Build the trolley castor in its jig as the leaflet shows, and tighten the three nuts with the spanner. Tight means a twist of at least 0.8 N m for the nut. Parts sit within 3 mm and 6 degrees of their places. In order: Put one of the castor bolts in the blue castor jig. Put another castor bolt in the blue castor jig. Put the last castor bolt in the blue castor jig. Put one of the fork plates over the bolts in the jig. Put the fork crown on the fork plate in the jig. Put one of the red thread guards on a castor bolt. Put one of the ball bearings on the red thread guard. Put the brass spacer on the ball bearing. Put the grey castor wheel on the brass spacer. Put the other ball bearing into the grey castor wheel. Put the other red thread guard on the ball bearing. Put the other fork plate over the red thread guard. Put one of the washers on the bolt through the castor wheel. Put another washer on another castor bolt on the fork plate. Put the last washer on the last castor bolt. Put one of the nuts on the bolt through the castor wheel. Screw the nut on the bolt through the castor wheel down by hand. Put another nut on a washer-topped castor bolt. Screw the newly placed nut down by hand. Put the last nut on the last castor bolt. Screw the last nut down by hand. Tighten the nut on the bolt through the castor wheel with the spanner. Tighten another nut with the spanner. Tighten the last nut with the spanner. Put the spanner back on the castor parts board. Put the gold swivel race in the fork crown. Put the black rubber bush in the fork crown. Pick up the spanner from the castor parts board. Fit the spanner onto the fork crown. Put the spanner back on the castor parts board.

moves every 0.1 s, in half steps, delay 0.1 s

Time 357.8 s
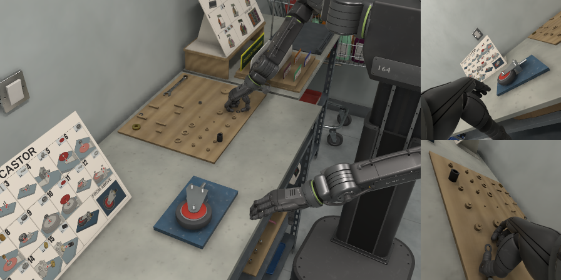C537 R524732597500600500400500493014t514521590i515558591m505537562r492534555l482534549e589636633 L537705441471596503595529490080t513510603i518411604m503410605r489410602l476412586e642646443

Ri500496501
Ri500496501
Ri500495500
Rt500502500i501494500
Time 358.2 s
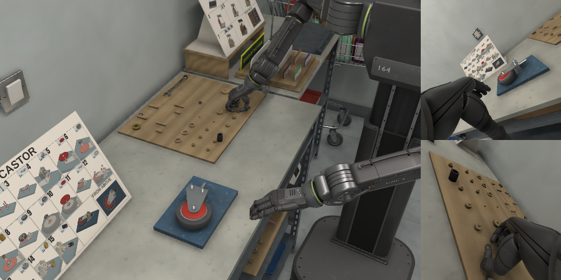C537 R524732597500600500400500493007t514525590i515553592m505537562r492534556l482533550e589636633 L537705441471596503595529490080t513510603i518411604m503410605r489410602l476412586e642646443

Rt500502500i501494500
Rt500503500i500495500
Rt500503500i500495499
Rt500503500
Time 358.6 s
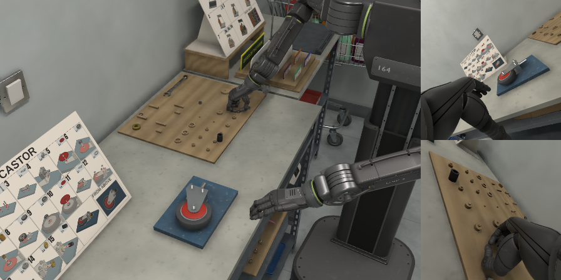C537 R524732597500600500400500493001t514528590i515547592m505537562r492534556l482533550e589636633 L537705441471596503595529490080t513510603i518411604m503410605r489410602l476412586e642646443

R501500501t500504500i500497499
Rt500504500i500498500
R500500500t500504500
Rt500501499i500498499
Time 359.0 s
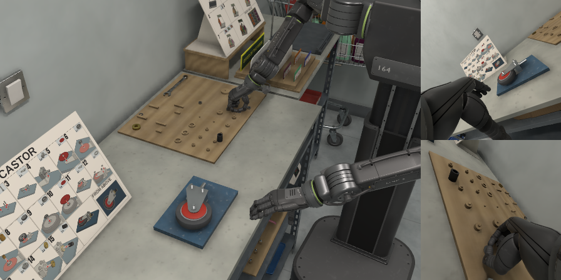C537 R524732597500600500400500493000t514532591i516543591m505537562r492534556l482533550e588636633 L537705441471596503595529490080t513510603i518411604m503410605r489410602l476412586e642646443

Rt501503497i501496497m500500498r500500498l500500498
Rt501505496i501494496m500500497
Rt501506497i501494497r500500497l501500498
Rt501505498i501496498m500500497l501500498
